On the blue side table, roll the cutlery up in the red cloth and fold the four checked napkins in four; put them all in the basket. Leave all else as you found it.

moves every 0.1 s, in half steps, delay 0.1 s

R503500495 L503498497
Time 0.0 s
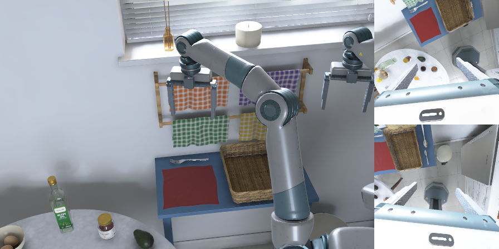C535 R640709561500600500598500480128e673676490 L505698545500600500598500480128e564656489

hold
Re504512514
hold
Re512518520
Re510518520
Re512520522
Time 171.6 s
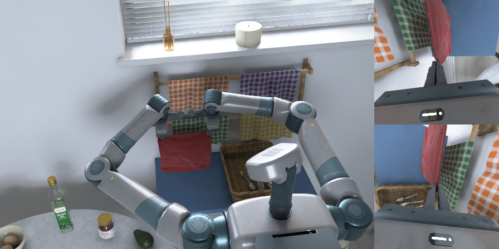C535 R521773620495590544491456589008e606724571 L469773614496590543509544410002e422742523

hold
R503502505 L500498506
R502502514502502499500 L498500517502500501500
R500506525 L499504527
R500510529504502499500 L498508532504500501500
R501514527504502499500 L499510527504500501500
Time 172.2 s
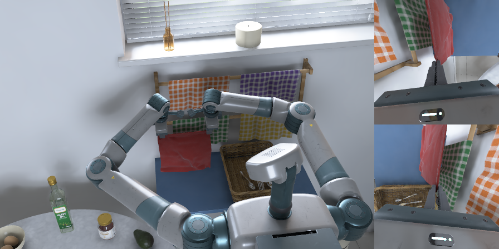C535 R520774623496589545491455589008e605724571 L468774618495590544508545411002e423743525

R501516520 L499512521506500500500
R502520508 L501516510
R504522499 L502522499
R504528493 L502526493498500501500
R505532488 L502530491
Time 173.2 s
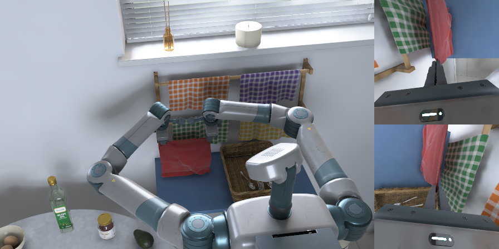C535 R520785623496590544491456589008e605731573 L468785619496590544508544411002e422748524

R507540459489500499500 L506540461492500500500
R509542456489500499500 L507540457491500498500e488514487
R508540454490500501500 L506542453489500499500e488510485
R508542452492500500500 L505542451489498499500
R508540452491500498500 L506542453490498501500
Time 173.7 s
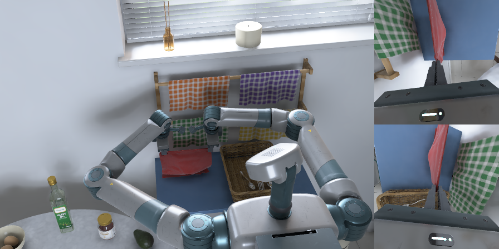C535 R521794614497593537491462592008e607735574 L469794610496593538509538408002e420751521

R506540455491500498500 L506540455492500500500
R507540457489500499500 L505538457492500500500
R507540457489500499500 L505538457489500499500
R507540457489500499500 L507540457489500499500
R509538456491500498500 L507540457489500499500
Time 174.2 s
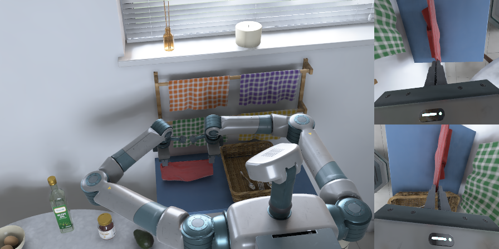C535 R522803605497595531491469595008e609740575 L470803602497595532509532406002e418754518

R508540454491500498500 L506540455489500499500
R508538454491500498500 L504538455489500499500
R506540455489502499500 L504538455490500501500
R507538457489500499500 L505538457492500500500
R507538457489500499500e498522501 L507538457492500500500
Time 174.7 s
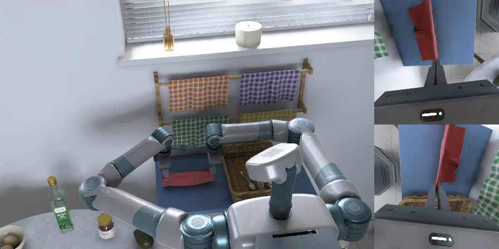C535 R523812596498597525491475596008e609746575 L471812593497597525509525404002e416757515

R507536457491500498500 L505536457491500498500
R507534457491500498500 L505532457489500499500
R507532457492500500500 L506532459489500499500e495506491
R507530459492500500500 L506530459492500500500
R508530461492500500500 L506530461492500500500
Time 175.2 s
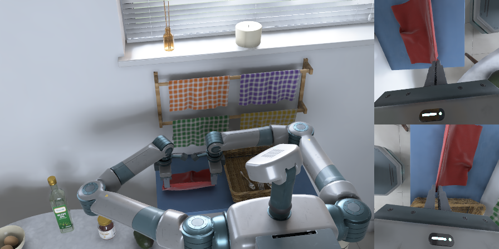C535 R524820588499598518491482598008e610750576 L472820584498598518510518402002e414760512

R506530461 L506528461
R506530461494500500500 L504528462494500500500
R506528461494500500500 L504528462494500500500
R506526461493500498500 L504526462494500500500
R506526461493500498500 L504524462494500500500
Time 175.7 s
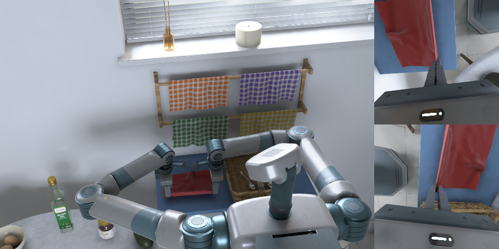C535 R525826580499599514491486599008e610755576 L472826576499599514510514401002e413762508

R506524461493500498500 L505524464494500500500
R507522463494500500500 L505522464492500500500
R507518463494500500500 L505518465
R507516465 L505514465494500502500
R505514465496500499500 L505514465496500501500
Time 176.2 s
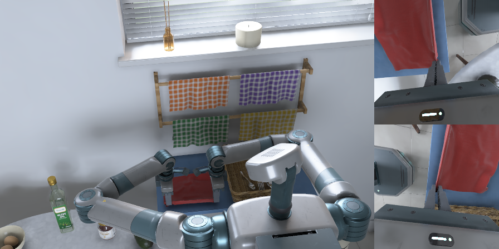C535 R525831572500600509491491599008e610759575 L473831569499600509510509401002e412764506

R505512465 L503512466496500499500
R505512465496500499500 L504512468496500499500
R506510467 L504508470
R505508474496500499500 L504506476496500501500
R505504480 L502504483
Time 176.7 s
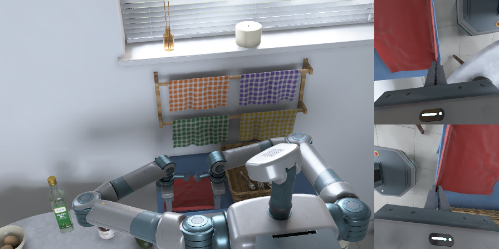C535 R526834565500600506491494599008e610762575 L474834562499600507510507401002e410765503

L501502489
hold
hold
hold
L501496498500500500510
R501498498500500500511 L503496495500500500517
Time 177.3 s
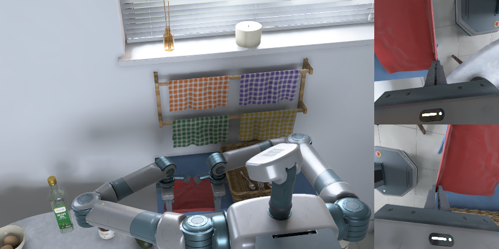C535 R526835563500600505490495599008e610763575 L474835561499600505510505401002e410765502

L502498493
R501498496500500500507 L504498493500500500507
R500494494 L504496491
R502488493498500501500 L504488491498500501500
R502470491496500501500 L503470489496500499500
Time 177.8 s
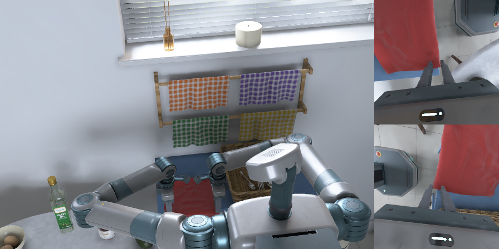C535 R526835563500600505490495599027e609763575 L474835560499600505510505401026e410765502

R504454493492500502500 L503452489494500500500
R504440493492504500500 L504440491491498498500
R508436498494510500500 L503438497494494500500
R511432511496520499500 L506440507496486499500
R518432528498530501500 L507442519498480501500e512474528
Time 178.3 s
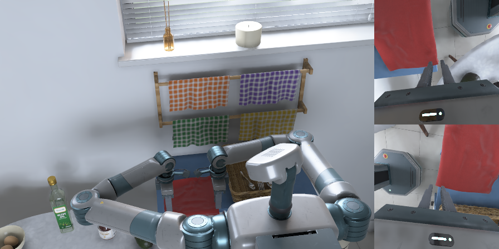C535 R527825562500600501494499600027e611757576 L474825558500600501512501401026e410761503

R527432545498536501500 L512444530498474501500
R534436555500540500500 L516448537498474501500
R541446559500540500500e540464504 L519456540500472500500
R542460557500540500500e542468503 L519464538500474500500
R545474552500540500500e544480503 L519472532500476500500
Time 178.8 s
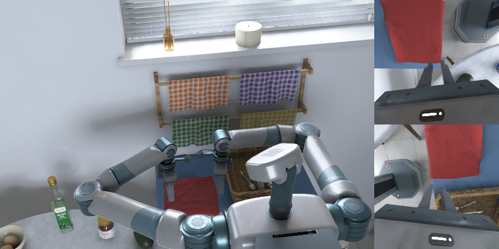C535 R533812572500600500520500598027e618749576 L477814565500600500530500404026e414757511

R545486546500540500500 L520480528500478500500
R550492540502540499500 L521484523500478500500
R554494539502540499500 L521486523502478501500
R560496538502538499500 L524486520502478501500
R564496537500538500500 L524486520502478499500
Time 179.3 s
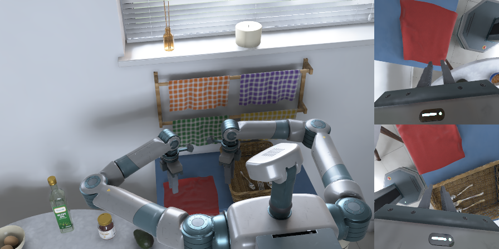C535 R542809582500600500548500588027e628748577 L481811571500600500545500411026e418756517

R566496536500538500500 L526488520500478500500
R568496536500540500500 L526490520500480500500
R570496535500540500500 L526490520500480500500
R570498535500540500500 L526492518500480500500
R569498533500540500500 L527492517500478500500
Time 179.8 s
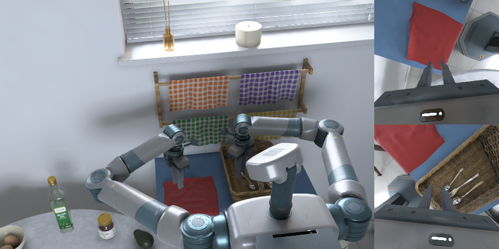C535 R556809590500600500571500571027e641749576 L486809576500600500558500419026e422755523

R567498534500540500500 L527492516500478500500
R567496534500540500500 L527492516500478500500
R565496534500538500500e549494489 L525494516500480500500
R563496535500538500500 L525494516500480500500
R559498536500538500500 L525496514501480502500
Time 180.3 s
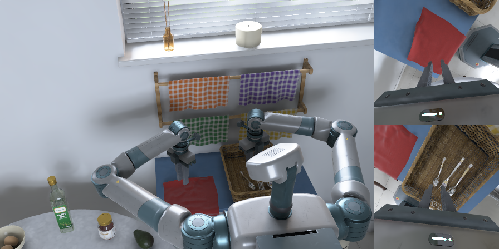C535 R570809597500600500588500548027e653748573 L491808580500600499570499429026e426755528

R555502535500536500500 L524496512501482502500
R551510534502532499500 L524498512502484499500
R547526537502530499500 L520498511502486499500
R543544536499526498500 L520498511502488499500
R541562537500524500500 L519498509500490500500
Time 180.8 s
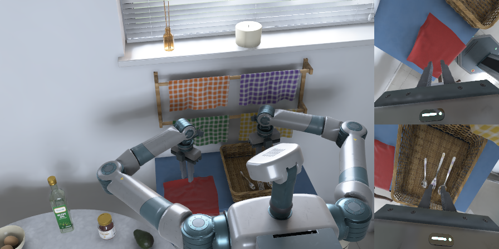C535 R581811605500600500597500524027e660750571 L496807583500600500579500438026e429755532

R539572535500522500500 L519498509500490500500
R531564529502518499500 L517498508500492500500
R522548521502514499500 L514498505500494500500
R511526511
hold
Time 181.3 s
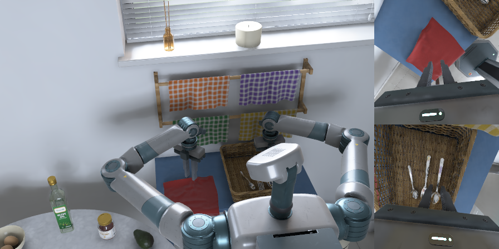C535 R587823612500600500599500512027e662757570 L499807585500600500582500443026e432755534

R502500499500502500500
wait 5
R499498498
hold
hold
hold
R501504496
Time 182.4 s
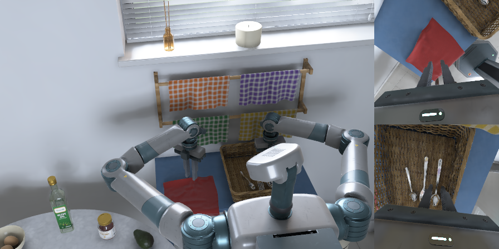C535 R588825612500600500600500509027e662757570 L499807585500600500582500443026e432755535

R500512494
R502520491
R502526491500500500497
R501528489e503514497
R501530489e503512497
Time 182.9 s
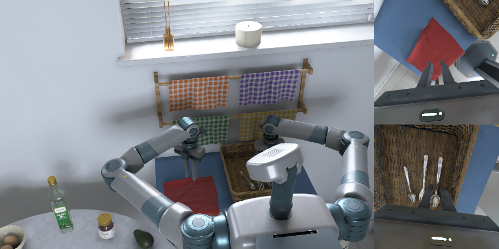C535 R588829611500600500600500509027e662760570 L499807585500600500582500443026e432755535

R501524489
R502518491
R501510496
hold
hold
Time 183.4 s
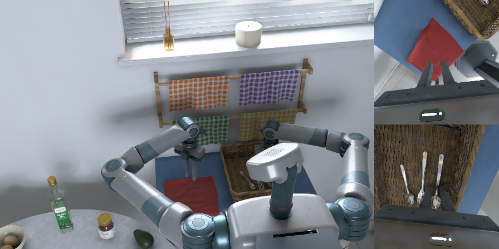C535 R588833610500600500600500509024e663761570 L499807585500600500582500443026e432755535

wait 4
R501502498
R501504498500498500500
R501508498
R501506498
R499506498
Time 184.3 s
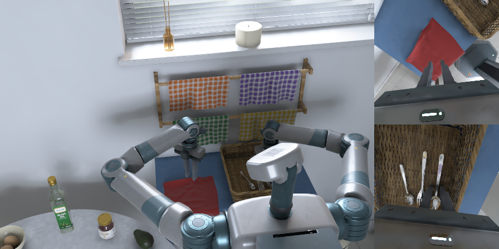C535 R588834610500600500599500510024e663762570 L499807585500600500582500443026e432755535

R499506498
R499508498
R501508498
R501508498
hold
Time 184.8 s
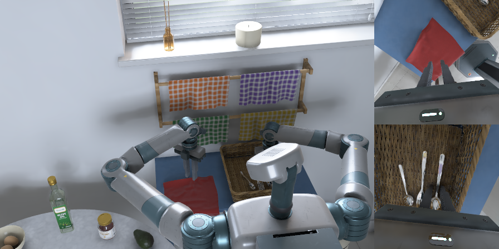C535 R588836610500600500599500510023e663763569 L499807585500600500582500443026e432755535

R501498498
hold
hold
hold
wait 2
R501498498502500499488
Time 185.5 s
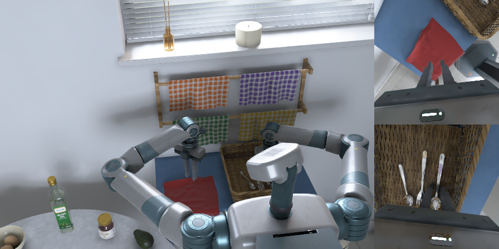C535 R588836610500600500599500510024e663763569 L499807585500600500582500443026e432755535

R501498498502500501476
hold
R502498499
R500498500500502500500
hold
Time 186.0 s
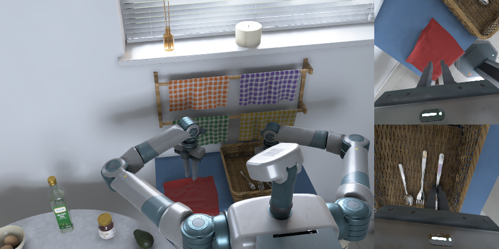C535 R588835610500600501599500510006e663763569 L499807585500600500582500443026e432755535

R499498498
R501498498500500500500
hold
hold
hold
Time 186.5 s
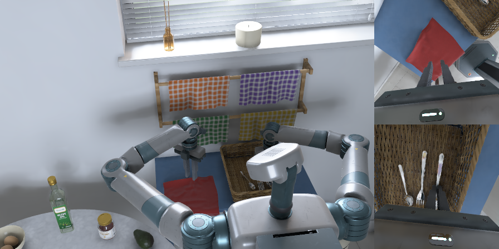C535 R588836610500600500600500510006e663763569 L499807585500600500582500443026e432755535

R499478498 L486498493500502500500
R499456498500498500500 L468498490500504500500
R498428499500496500500 L444498484500508500500
R497412497 L430498479500510500500
R495412495500496500500 L426498479500510500500
R495424495500494500500 L430498479500510500500
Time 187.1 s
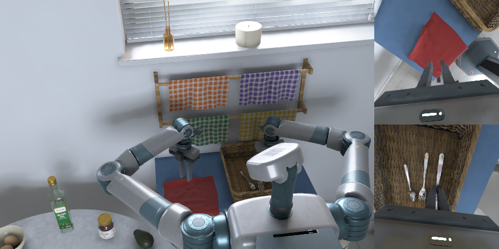C535 R588824610500600500599500511006e663756570 L490807582500600500580500440026e425755527

R490444492498484499500 L438498484500508500500
R486460493498476501500 L442498485501508502500
R477470490498468501500e476480511 L446498485501506502500
R468476488500464500500 L446498485501506502500
R457478485500460500500 L451498486500506500500
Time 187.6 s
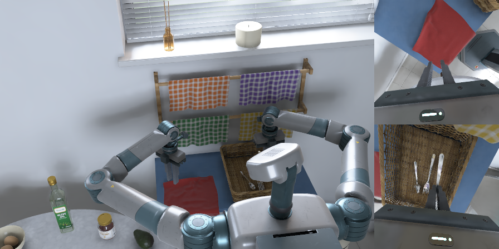C535 R585815609500600499597500523006e661752571 L478807580500600500576500436026e419755520

R446480484500460500500 L451498486
R440482483500460500500 L453498488500504500500
R433484481500460500500 L458498489500504500500
R430486479502460499500 L464498489500506500500
R428488478501460502500 L471498491
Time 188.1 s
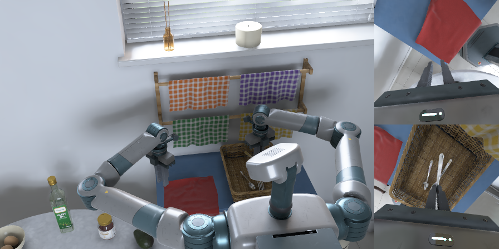C535 R572810605500600499585500553006e649749574 L466808577500600500574500433026e414755511

R428490480501462502500 L477498492501506502500
R430494479501462502500 L484496494
R430496479500462500500e434494509
R430498479502460499500 L498496499500502500500
R426500479500460500500 L501498498
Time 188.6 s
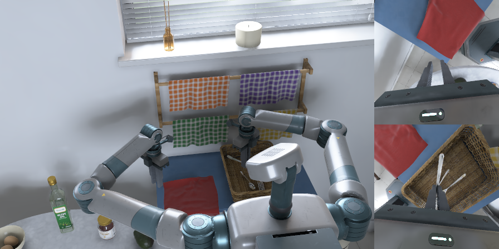C535 R558809602500600500569500573006e639749576 L462808576500600500572500430026e412755509

R423506477501460502500
R420506478501460502500
R418504479501460502500
R415504477502460499500
R415506477502462499500
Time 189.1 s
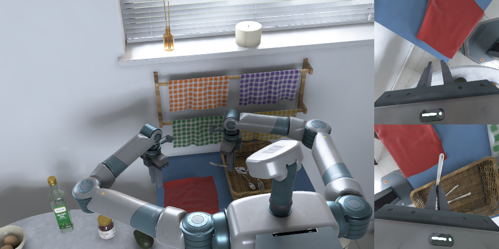C535 R541810598500600500545500589006e624749577 L462808576500600500571500430026e412754508

R415508477502462499500
R416512479501460502500
R418512481501460502500
R423514482501460502500
R427516482501464502500e421504484
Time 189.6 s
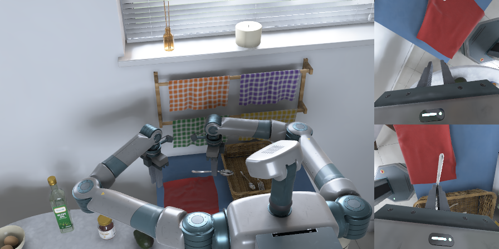C535 R521813594500600500514500599006e603751574 L462808576500600500571500430026e412754509

R430522486501470502500
R430536488501478502500
R430548488500484500500
R439560488502486499500
R450566491502488501500
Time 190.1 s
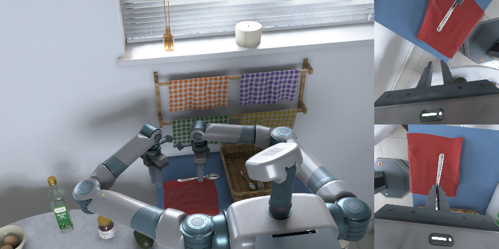C535 R506820591500600499495501600006e587755569 L462808576500600500571500430026e412755509

R469562494502492501500
R487554497
R497546497
R501538498
R501530498
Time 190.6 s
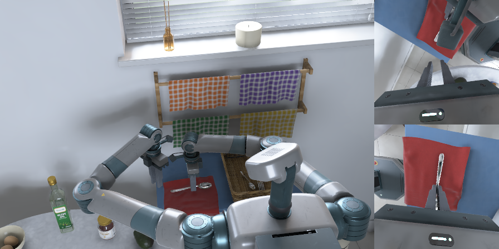C535 R500833590500600500491500600006e583762567 L462808576500600500571500430026e412755509

R502520499
hold
hold
hold
hold
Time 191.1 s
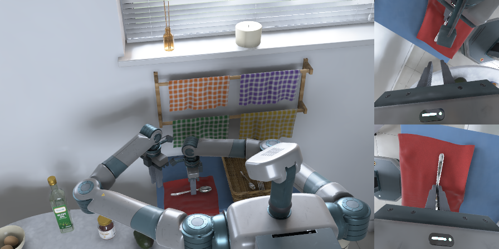C535 R500837590500600500491500600006e583764567 L462808576500600500571500430026e412755509

hold
R503498497500498500500
R504498499
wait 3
R503498497500500500510
hold
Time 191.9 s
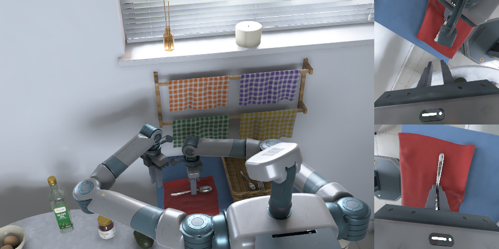C535 R500837590500600500490500599015e583764567 L462808576500600500571500430026e412755509

hold
hold
R501496498500500500506
R502492499
R502484499
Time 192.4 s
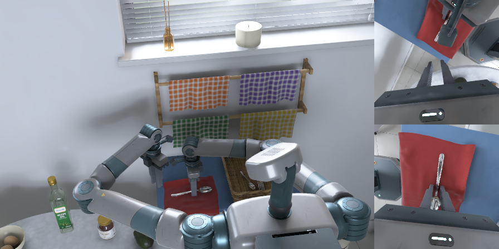C535 R501837590500600500490500599022e583764567 L462808576500600500571500430026e412755509

R504458499e499472502
R505434497500502500500 Le501496502
R510418497500506500500
R514418496500510500500
R527428501500520500500
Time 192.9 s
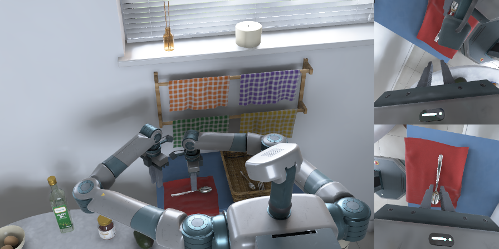C535 R502824590500600500492500600022e584756568 L462807576500600500571500430026e412754509

R540438504500530500500
R560446509500536500500
R575450511500538500500
R589454513500538500500
R595462516500540500500e583480523
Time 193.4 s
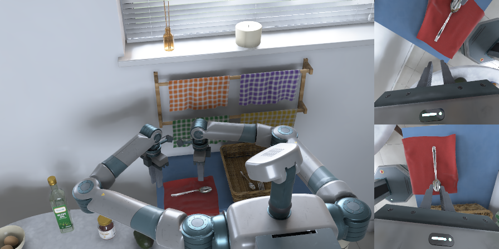C535 R514813592500600500517500599022e597750573 L462808576500600500571500430026e412754509

R593472514500540500500e582482519
R587480516500540500500
R578488514498538501500
R573494516498538501500
R570498514498538499500
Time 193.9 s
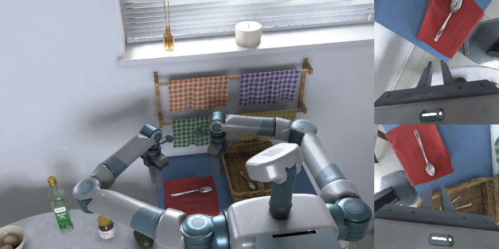C535 R530809595500600501542500591022e612748576 L462808576500600500571500430026e412754509

R571500516499538498500
R571502516499540498500
R571502518500540500500
R569504519500540500500
R565504518500538500500
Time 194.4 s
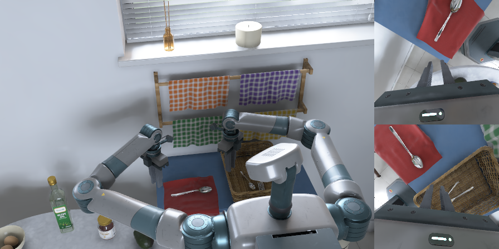C535 R546810600500600500568500573022e628749577 L462808576500600500571500430026e412754509

R560504517500538500500e548504500
R556506516500538500500e543500497 Le503502505
R551506513500538500500
R545510513500538500500
R536508511500536500500 L502496499
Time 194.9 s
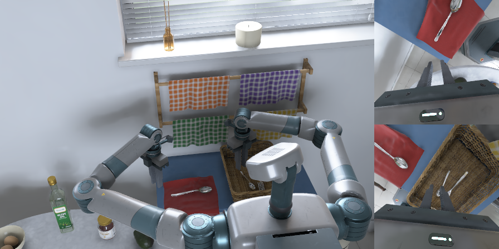C535 R557812603500600500586500552022e638750576 L462808576500600500571500430026e412754509

R529514509500532500500
R524532504500524500500
R521552503500516500500
R518574504500512500500
R516586504500510500500
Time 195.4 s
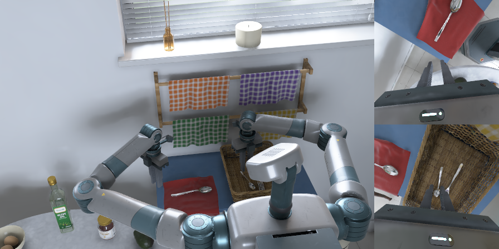C535 R561818605500600500593500537022e641753576 L462808576500600500571500430026e412754509

R511580501500510500500
R506560500
R502532499
R501514498
hold
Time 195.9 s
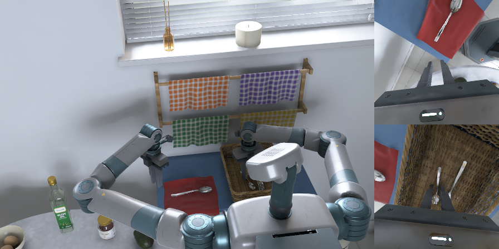C535 R563832605500600500595500532022e642762575 L462808576500600500571500430026e412754509

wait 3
R503500497
R505502497
R507502496
R507502496
hold
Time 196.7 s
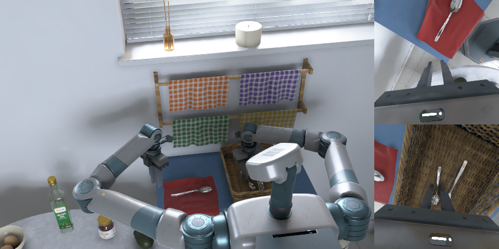C535 R563832605500600500595500532022e643762575 L462808576500600500571500430026e412754509

hold
R501500498
Re498496501
hold
hold
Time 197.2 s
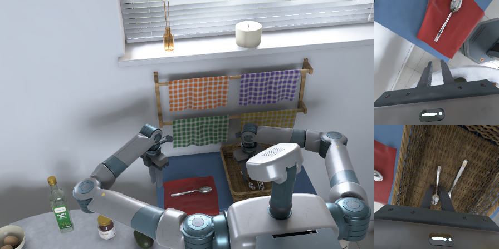C535 R564833605500600500595500532022e643762575 L462808576500600500571500430026e412754509

hold
R501498498
R501502498500498500500
R501506498
R501508498
R502508499
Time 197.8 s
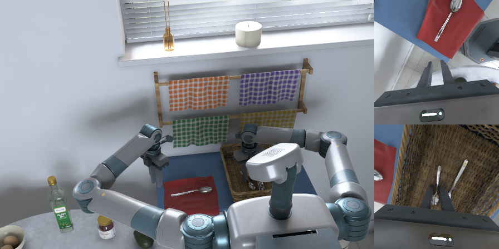C535 R564834605500600500595500533022e643762575 L462808576500600500571500430026e412754509

R502508499501500502500
R501508498
R501508498
R501508498
R501508498
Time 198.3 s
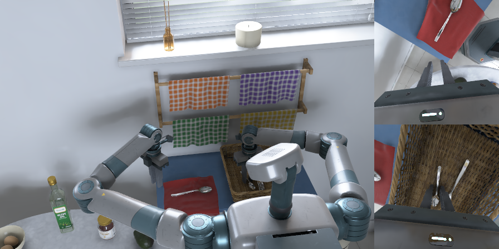C535 R564835605500600500595500533022e644763574 L462808576500600500571500430026e412754509

R501508498500498500500
R502498499500500500500
hold
hold
hold
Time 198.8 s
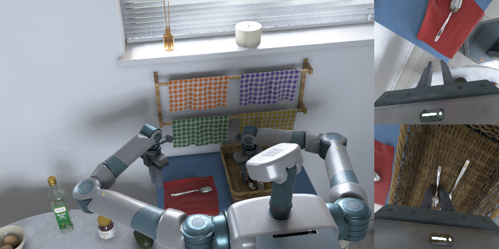C535 R564836605500600500595500533022e643764575 L462808576500600500571500430026e412755509

R501498498
hold
R501498498500500500489
hold
R501498498500498500489
hold
